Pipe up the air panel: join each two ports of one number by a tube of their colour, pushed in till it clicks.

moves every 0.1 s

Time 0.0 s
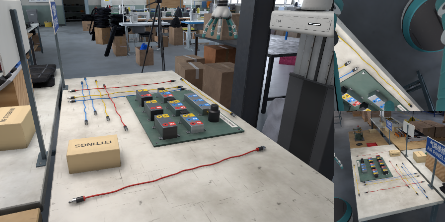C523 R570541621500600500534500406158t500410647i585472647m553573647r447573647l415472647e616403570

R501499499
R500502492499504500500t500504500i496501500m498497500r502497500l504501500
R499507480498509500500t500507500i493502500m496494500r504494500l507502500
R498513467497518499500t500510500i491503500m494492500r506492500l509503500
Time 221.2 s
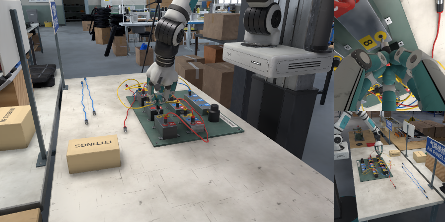C523 R490578464485595527455469584006t500488647i512496648m506509647r493509647l488496648e552442492

hold
hold
R501499502
R501499503
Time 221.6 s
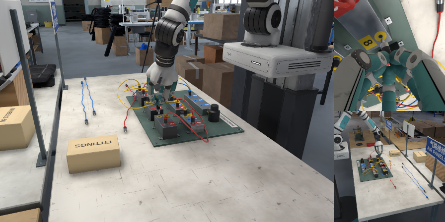C523 R491578464485595527455469584006t500488647i512496648m506509647r493509647l488496648e552442492

R500499503r509499496
hold
Rm491496495
hold
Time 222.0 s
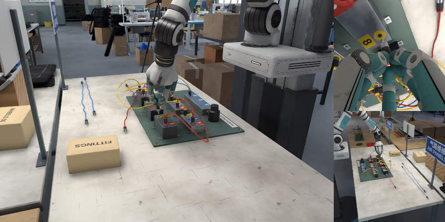C523 R490578465485595527455469584006t500488647i512496648m506509647r493509646l488496648e552442492

hold
hold
Rr510498497
hold
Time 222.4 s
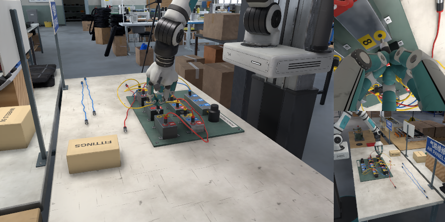C523 R490578465485595527455469584006t500488647i512496648m506509647r493509647l488496648e552442492

R501501501
R502504500
R502505501
R502504503
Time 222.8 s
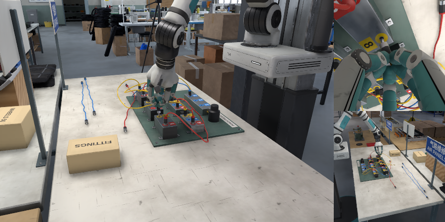C523 R491580465485595528455469584006t500488647i512496648m507509647r494509647l488496648e551443491

R501503504m490496494
R501503504
R501503504
R500502504r508499496
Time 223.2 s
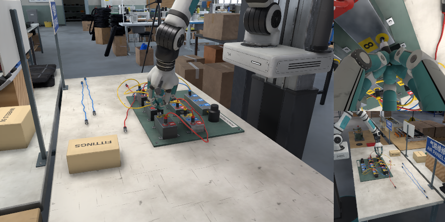C523 R491582466485595527455469584006t500488647i512496648m507509647r494509647l488496648e550444491

R500502503
R501503501m489495495
R502501498
R503499495
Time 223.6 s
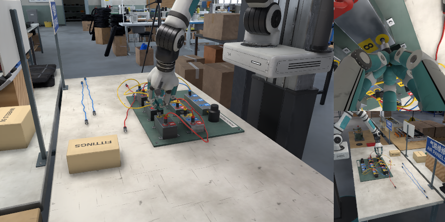C523 R491582466485595528456469584007t500488647i512496648m506510647r493510647l488496648e550444490

R503499495r509497496
Rm491493494
hold
R500501501r509496495
hold
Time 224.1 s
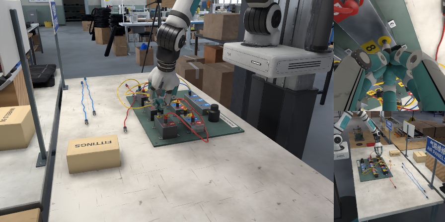C523 R492582464485595528455469584007t500488647i512496648m505510647r493510647l488496648e550444490

R500500500498500499500
R500500499496500498500m492493494
R501500499495500498500r510496496
R501500498494500497500m492493495
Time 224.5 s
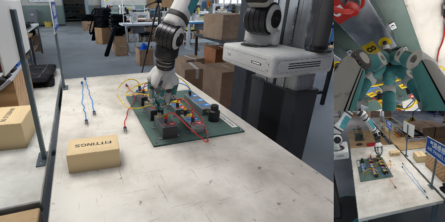C523 R492582464487596524455473585006t500488647i512496648m505509646r493509646l488496648e550443491

R501500498494500497500
R500500498494500497500m492493495
R501501499494500497500
R501501499494500498500
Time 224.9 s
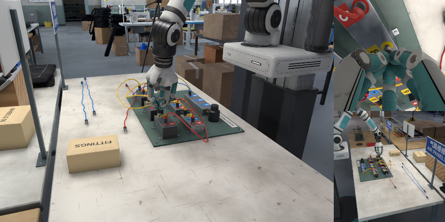C523 R492581462492598516454482587005t500488647i512496648m506508646r494508646l488496648e550442493

R501503500496500498500
R501506502m493495496r509498496
R502507503
R502509503r509499497
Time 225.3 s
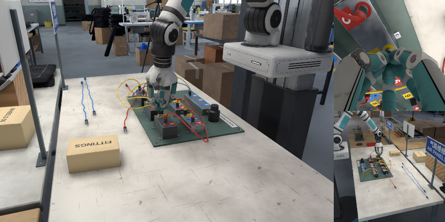C523 R492582462493599513454486588004t500488647i512495648m506507646r494507646l488495648e549443494

R502510502
R502511502m493497497r508501498
R502513502m493498497
R502515503r507502499
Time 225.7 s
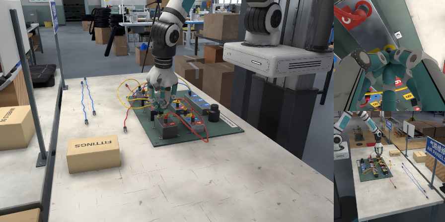C523 R492583462493599513454486588003t500488647i512495648m506506645r495506645l488495648e549443494

R501514502m493499498
R502512502r507503500
Rr506503501
Rm493500499
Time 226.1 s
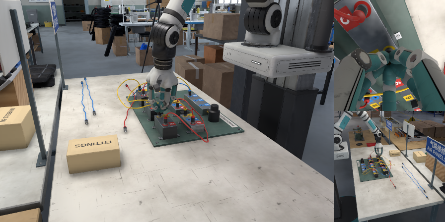C523 R492583462493599513454485587004t500488647i512495648m506507645r495507644l488496648e548443493

Rr506504502
Rm493501499
R502508501r505505502
R501504501r505505502
R500500501m492501499r504505502
R500497501m493501498r504505502l501501498
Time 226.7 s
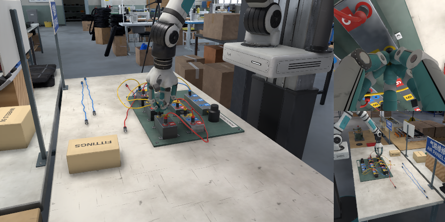C523 R492583462493599513454486588006t500488647i512496648m507509647r495509647l488496648e549443494

R500496501t500497499i502500499m495503498r501507502l498499499
R500497501t500494499i505498499m497506497r498510501l494498499
Rt500491500i508497499m500509497r495513500l492497500
Rt500489500i511496500m503512497r492516499l490496500
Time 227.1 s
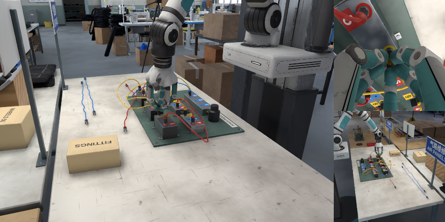C523 R492582461494599512454486588017t500483646i515495646m507514646r492514647l484495646e549443494

Rt500489500i512496500m507515498r490518499l489496500
Rt500489500i512496500m510516499r488518498l488496500
Rt500489500i512496500m512515500r491507500l488496500
Rt500492500m509505502r495500500l491497500
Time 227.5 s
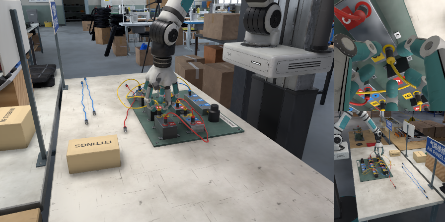C523 R492582462494599512454486588053t500469647i529491646m516531644r481533646l471491646e549442494

Rt500495500m505499503r498496501
hold
R501497501m500497501
R501493502
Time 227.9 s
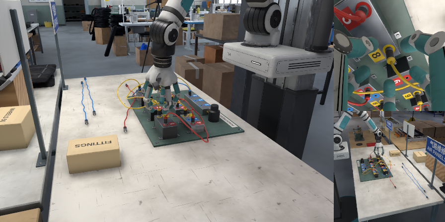C523 R492581462494599512454486588057t500464647i534489646m521530647r479529647l466489646e550442494

R499484502498500500500
R496475503495502499500
R483475509487504497500
R465480517478507494500
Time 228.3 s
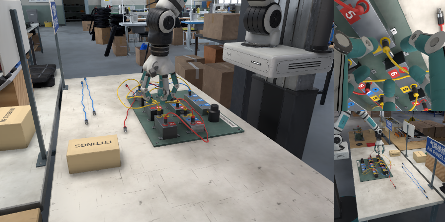C523 R489573463496600503456496590056t500464647i534489646m521529647r479529647l466489646e552438501

R456492521474509492500
R457506520474509492500
R461517518474508492500
R465526516474508491500
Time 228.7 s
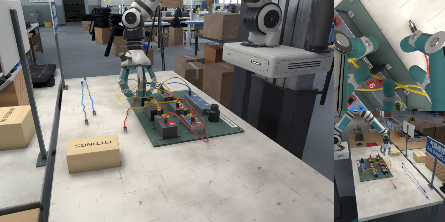C523 R470574470507593464471536588056t500464647i534489646m521529647r479529647l466489646e537446512

R468533515475507491500
R475531512481505493500
R483525509488504496500
R493514504494502498500
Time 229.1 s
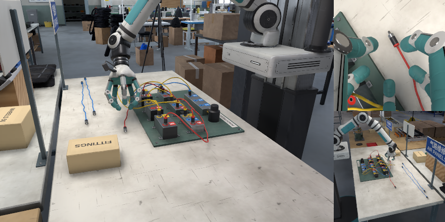C523 R458587474513578439484563576056t500464647i534489646m521529647r479529647l466489646e519463519

R499504501
hold
hold
hold
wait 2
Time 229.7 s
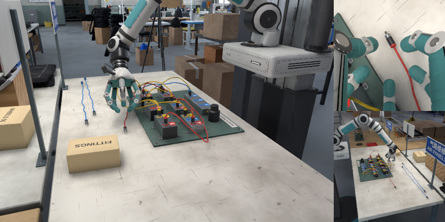C523 R457588474513577437484564575056t500464647i534489646m521529647r479529647l466489646e518465520

R501500499
hold
R501499500
hold
hold
